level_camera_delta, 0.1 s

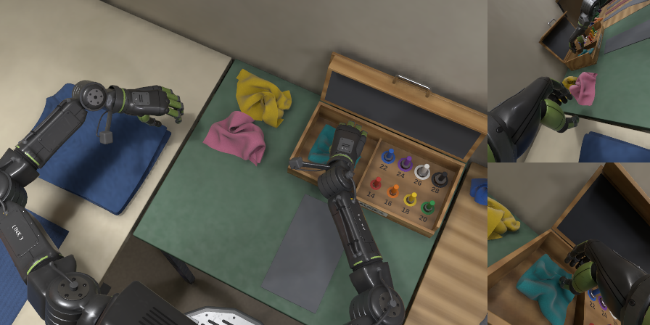R 188 1457 592, 11 94 32, 29 -33 90, 31, tips 15 24 124, 21 70 125, 4 70 125, -13 70 122, -27 72 109. L -252 1385 628, 25 97 4, -96 25 -15, 37, tips 15 -21 124, 21 -73 125, 4 -73 125, -13 -73 122, -28 -75 109. Base. Camera 2371, -4 94 35, 100 4 0

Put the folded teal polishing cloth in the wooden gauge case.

R506479492497502501500t500499500i500500500m500501500r500500500l500499500 L500500500t500500500i500501500m500500500r500500500l500499500
